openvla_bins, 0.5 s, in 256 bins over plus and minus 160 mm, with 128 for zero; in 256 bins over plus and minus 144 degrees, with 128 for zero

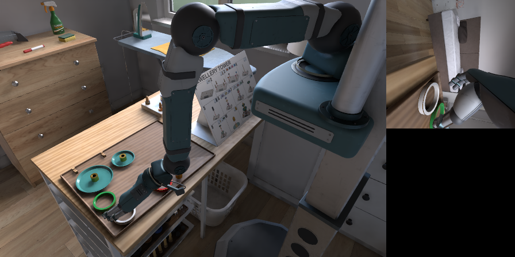R -221 236 767, -59 39 71, -55 45 -71, 80, tips 15 -1 124, 24 95 125, 6 95 125. Base. Camera 1534, 0 -79 -61

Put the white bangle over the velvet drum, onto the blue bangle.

130 133 133 128 128 128 214 128 128 128 128 128 128 128 128 128 128 128 128
